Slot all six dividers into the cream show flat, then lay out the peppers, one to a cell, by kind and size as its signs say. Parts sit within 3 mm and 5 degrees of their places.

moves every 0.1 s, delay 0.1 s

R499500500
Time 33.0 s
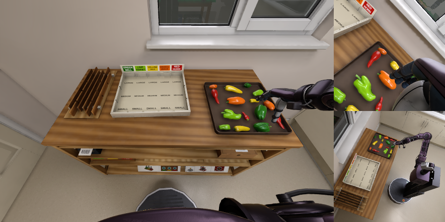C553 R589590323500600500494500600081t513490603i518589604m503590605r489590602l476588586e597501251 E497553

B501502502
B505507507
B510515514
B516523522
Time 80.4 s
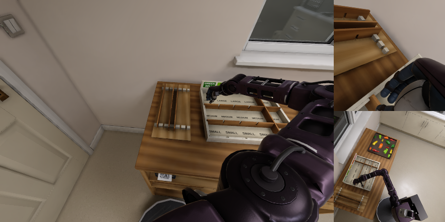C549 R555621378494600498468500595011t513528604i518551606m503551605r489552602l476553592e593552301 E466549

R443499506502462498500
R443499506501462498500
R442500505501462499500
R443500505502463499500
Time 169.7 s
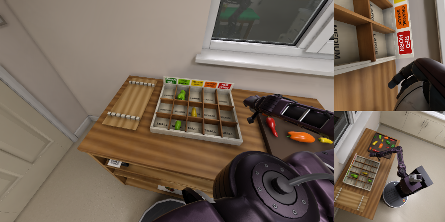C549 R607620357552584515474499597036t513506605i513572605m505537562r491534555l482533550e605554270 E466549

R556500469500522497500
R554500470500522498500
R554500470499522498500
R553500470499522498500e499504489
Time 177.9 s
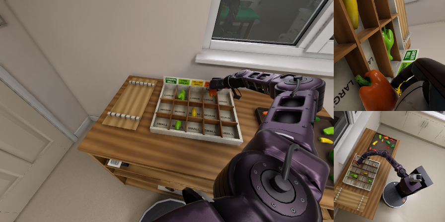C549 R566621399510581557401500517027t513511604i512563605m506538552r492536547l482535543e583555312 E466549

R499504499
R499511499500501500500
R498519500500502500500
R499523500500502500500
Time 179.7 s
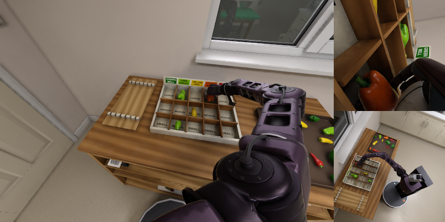C549 R566632400512581557402500520027t512511605i513563605m506538552r492536547l482535543e580564314 E466549

Rt500507499i500494499
R499498499t501500500i500499500
Rt500498500i500502500
R499497499t500496500i500504500
R499496499t500494500i500509500m500499502r500500501l500500501
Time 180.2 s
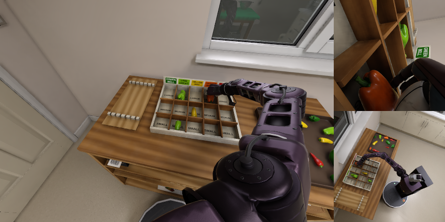C549 R566632400512581557402500520030t512508605i513565606m506538552r492536547l482535543e580564314 E466549

R500493499t500495500m500499505r500500503l500499503
R500487499t500499500i500505500r500499503
R500480498t500501500m500500505r500498506l501499504
R499474489500501498500m500500505l500500503
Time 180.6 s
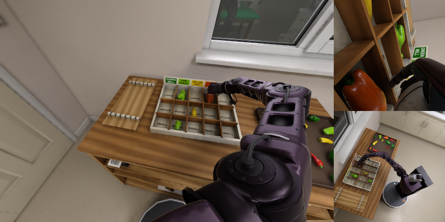C549 R566628400512581557402500520038t512505605i513573606m506537557r492536550l482534546e581562313 E466549

R499473477499501495500r500500503
R501480459498501490500m500500503r500500502l500500501
R502489444498501487500l500500501
R505495437498499490500r500499501l501499502
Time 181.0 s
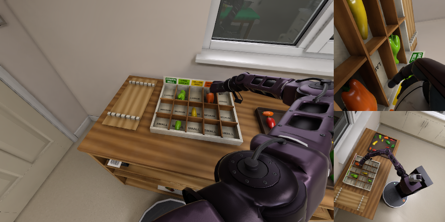C549 R567620388521581555403510521036t512506605i513573606m506537562r492535554l482534549e590553304 E466549

R509497438499496495500
R515499449499495501500
R517500462500494507500
R517501470500493510500
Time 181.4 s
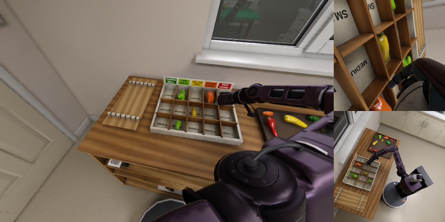C549 R572619366522580556403515517036t512506605i513573606m506537562r492534555l482533550e599541289 E466549

R515501477500493510500
R512500483500494509500
R507500491500496507500
hold
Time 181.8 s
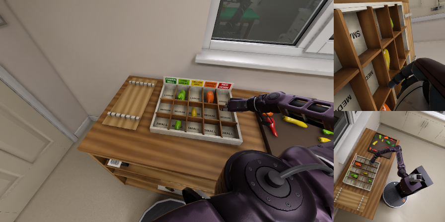C549 R577619357506581558400501508036t512506605i513573606m506537562r492534555l482533550e604550275 E466549

hold
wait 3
R499500500
hold
hold
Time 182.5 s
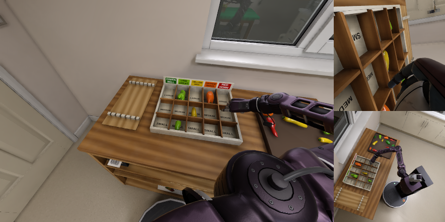C549 R578619357504582558400500508036t512506605i513573606m506537562r492534555l482533550e604551274 E466549

hold
B497497500
B490490500
B480480499
B470471499
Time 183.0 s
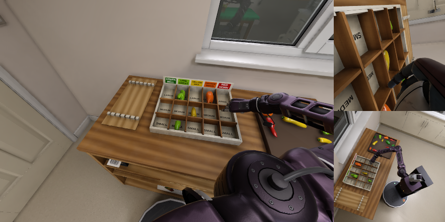C549 R578619357505582558400500508036t512506605i513573606m506537562r492534555l482533550e606551273 E466549

B463464498
B458459498
B454455498
B452454498
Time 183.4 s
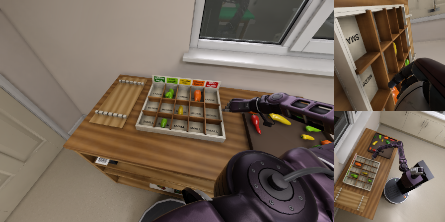C549 R578619357504582558400500508036t512506605i513573606m506537562r492534555l482533550e608551273 E466549

B454456498
B457458498
B462463499
B469470499
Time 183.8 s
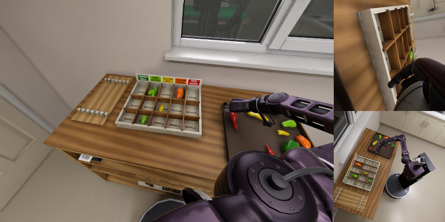C549 R577619357504581558400500508036t512506605i513573606m506537562r492534555l482533550e604551274 E466549

B478479499
B487487499
hold
hold
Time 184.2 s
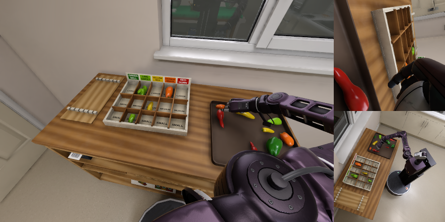C549 R577619357504581558400500507036t512506605i513573606m506537562r492534555l482533550e603551274 E466549

hold
hold
hold
hold
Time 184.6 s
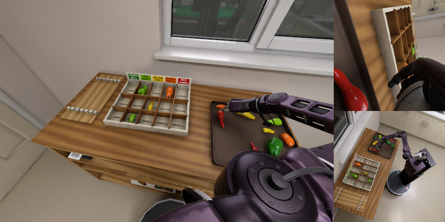C549 R578619357504582558400500508036t512506605i513573606m506537562r492534555l482533550e605551274 E466549

hold
hold
R496506504t500502500i500498500
R494513508t500507500i500493500m500500499r500500499l500500499e497513510
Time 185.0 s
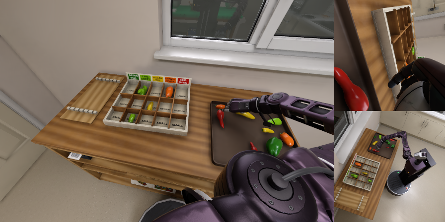C549 R578619357504582558400500508036t512506605i513573606m506537562r492534555l482533550e604552274 E466549

R491523514t500502500i500498500m499500500r499500500e495519516
R489529516t500499500i499502500r500500501l500499500
R491530511m500500501r500500501l500500501
R495526505i500502500e494520511
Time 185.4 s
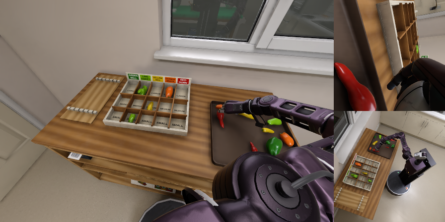C549 R575628362504582558400500508032t513509605i513570606m505537562r491534555l482533550e602557280 E466549

R498522500e496520503
R499517499t500499500e497518500
R499511499e498512500
Re499504499
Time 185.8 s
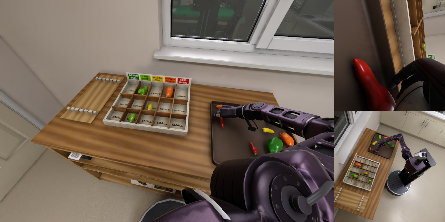C549 R574637363504581558400500508035t513507605i513572606m505537563r492534556l482533551e601565282 E466549

hold
hold
hold
Rt500504500i500496500
hold
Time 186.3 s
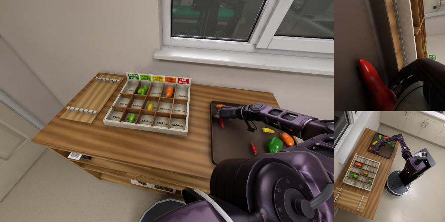C549 R574638363504581558400500508035t512507605i513572606m505537563r492534556l482533551e600566282 E466549

Rt500504500i500496500
Rt500504500i500496500
Rt500504500i500495500
Rt500504500i500495500
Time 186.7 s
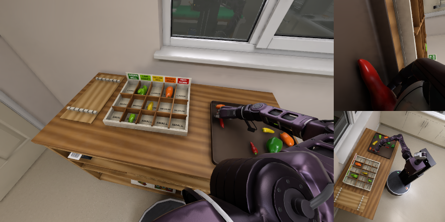C549 R574638363504582558400500508027t513512605i513566606m505537563r492534556l482533551e600566282 E466549

Rt500504500i500494500
Rt500504500i500494500
Rt500504500i500494500
Rt500503499i500496499l500500499
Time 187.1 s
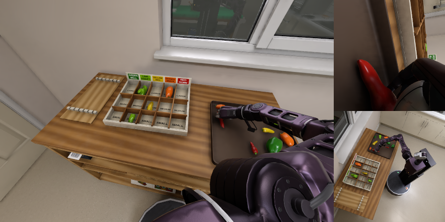C549 R574638363504582558400500508022t513515605i513561606m505537563r492534556l482533551e600566282 E466549

Rt501508499i501492498m500500498r500500498l500500498
Rt501512498i501488497m500500497
R499494500t501513497r500500497l501500498
R499486500t500514497i501488497m500500497l501501498
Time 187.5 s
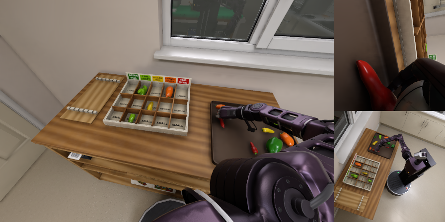C549 R574638363504582558400500508020t513516605i513559605m505537560r492534554l482533549e600566282 E466549

R498474500r500500498
R497462501i502487497m500500497r500500498l500500498
R489460509t501512498r500500498l500500498
R476468521500501500500
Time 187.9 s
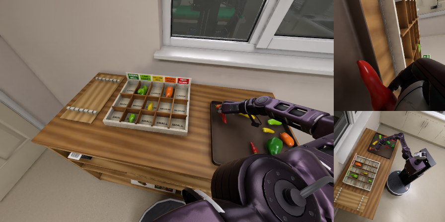C549 R573627364504582558400500508019t512517604i513559605m505537557r492534551l482533546e602561280 E466549

R462482534500502500500m500500498r500500498l500500498
R454493544500503500500
R450499547500503500500
R450501547500503500500t501513498i501488497m500500498r500501498l500501499
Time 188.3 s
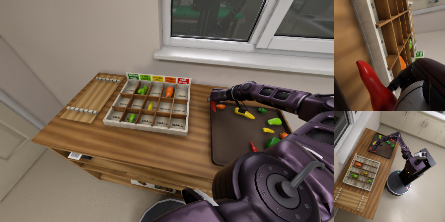C549 R558620378506582557401500510019t512516604i513559605m505537555r492534549l482533544e598555292 E466549

R450502546501503499500
R450502546501503499500
R451502545501503500500
R452501544501503500500
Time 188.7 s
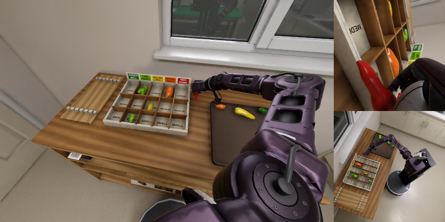C549 R538621397508582557401500514019t512517605i512559605m505537553r492534548l482534544e582554313 E466549

R460501536m500501499r499501499l500501499
R472500525500502500500
R486500513
R495499505
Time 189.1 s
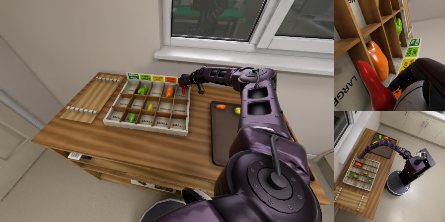C549 R524622410510582556402500517019t512517605i512559605m505538553r491535547l482535543e565557326 E466549

hold
R500498499501500499500
hold
hold
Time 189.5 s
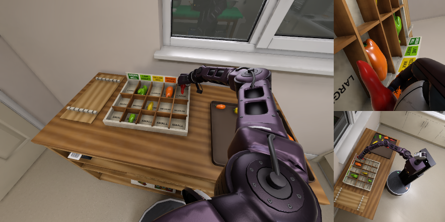C549 R524622412510582557402500517019t512517605i512559605m505538553r491535547l482535543e562558327 E466549

hold
hold
R500498497
hold
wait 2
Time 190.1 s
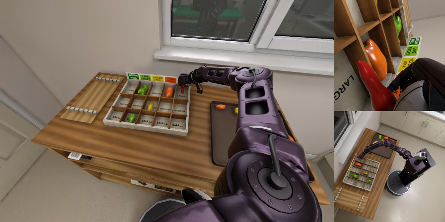C549 R524622411510582557402500518019t512517605i512559605m505538553r491535547l482535543e562558327 E466549

R499504498
R499510498
R499516499
R499521499e494522500
